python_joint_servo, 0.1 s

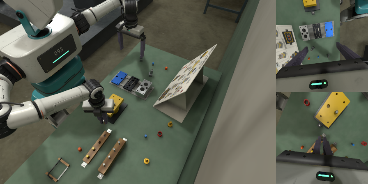R joints 110 26 -112 104 -75 74 -47, 428 -87 103, 1 0 -100, 86 50 1, 11. L joints 119 71 -94 121 -70 105 -37, 345 311 228, 0 0 -100, -100 -1 0, 128. Torso joints 373. Base. Camera 781 -351 882, -31 52 -80, 86 52 1
right.servo_j([1.922, 0.446, -1.949, 1.814, -1.313, 1.288, -0.826])
right.gripper.move(0.011)
left.servo_j([2.074, 1.245, -1.641, 2.119, -1.215, 1.829, -0.647])
left.gripper.move(0.128)
torso.move(0.373)
base.move(0.000, 0.000, 0.000)

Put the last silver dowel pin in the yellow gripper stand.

right.servo_j([1.962, 0.334, -1.910, 1.818, -1.254, 1.294, -0.723])
right.gripper.move(0.000)
left.servo_j([2.075, 1.245, -1.640, 2.118, -1.214, 1.829, -0.647])
